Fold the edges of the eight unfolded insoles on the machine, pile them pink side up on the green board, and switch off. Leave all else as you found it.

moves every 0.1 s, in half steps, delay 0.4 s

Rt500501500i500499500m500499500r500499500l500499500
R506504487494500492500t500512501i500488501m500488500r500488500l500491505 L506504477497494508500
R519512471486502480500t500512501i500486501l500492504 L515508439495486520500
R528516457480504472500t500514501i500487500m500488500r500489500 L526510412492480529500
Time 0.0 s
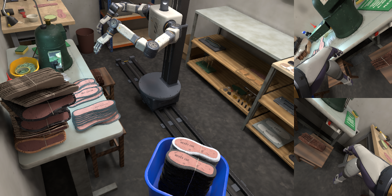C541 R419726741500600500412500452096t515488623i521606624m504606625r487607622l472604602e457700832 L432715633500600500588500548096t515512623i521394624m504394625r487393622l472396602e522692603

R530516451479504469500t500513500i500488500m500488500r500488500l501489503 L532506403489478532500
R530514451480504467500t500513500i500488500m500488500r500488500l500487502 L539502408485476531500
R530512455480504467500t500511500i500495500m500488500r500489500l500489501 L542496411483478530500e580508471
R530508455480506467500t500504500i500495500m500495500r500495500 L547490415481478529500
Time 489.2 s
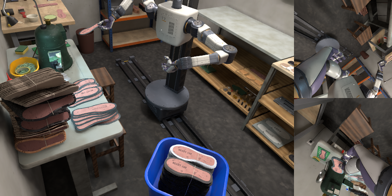C541 R411703715416498446498600499000t515537624i520551625m504551625r488547622l473549609e495644799 L545699578458497591512401502040t515481625i521426625m504426625r488425622l472423609e644675571

hold
hold
hold
hold
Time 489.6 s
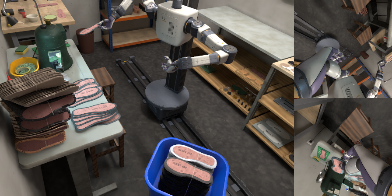C541 R411703715416498446498600499000t515537624i520551625m504551625r488547622l473549609e495644799 L545699578458497591512401502040t515481625i521426625m504426625r488425622l472423609e644675571

hold
R465520498501514498500t502512496i500494498m500494497
R429538498504528495500
R405552494504536495500
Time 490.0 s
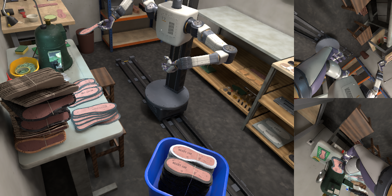C541 R411703715416498446498600499000t515537624i520551625m504551625r488547622l473549609e495644799 L545699578458497591512401502040t515481625i521426625m504426625r488425622l472423609e644675571

R405552494504536495500
R408552491504532495500
R412550486504526495500
R412554480503518497500
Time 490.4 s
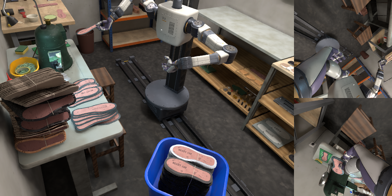C541 R402707715410500456500600500000t515536624i521551625m504550625r488547622l473549609e482652796 L545699578458497591512401502040t515481625i521426625m504426625r488425622l472423609e644675571

R414556474501510498500
R419556470500504500500
R426554470
R441548475
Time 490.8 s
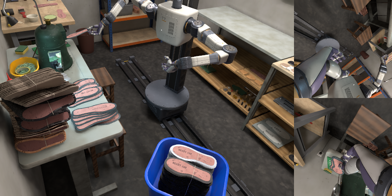C541 R383718714403504475503600503000t515536624i521551625m504550625r488547622l473549609e465662785 L545699578458497591512401502040t515481625i521426625m504426625r488425622l472423609e644675571

R456540480
R471534486
R482528492
R493518495
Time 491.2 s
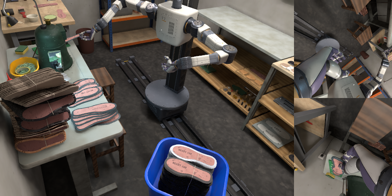C541 R367729708403504478504600503000t515536624i521551625m504550625r488547622l473549609e455671775 L545699578458497591511401502040t515481625i521426625m504426625r488425622l472423609e644675571

hold
R500500500
hold
hold
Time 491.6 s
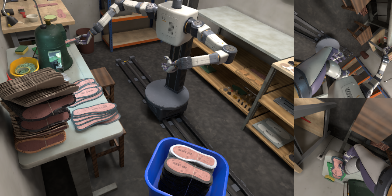C541 R362735706403504478504600503000t515536624i521551626m504550625r488547622l473549609e453674771 L545699578458497591512401502040t515481625i521426625m504426625r488425622l472423609e644675571

hold
Rt500507498i500497499m500498499
Rt500501500i500499500m500499500
Rt500498500i500502500m500502500r500502500l500502500
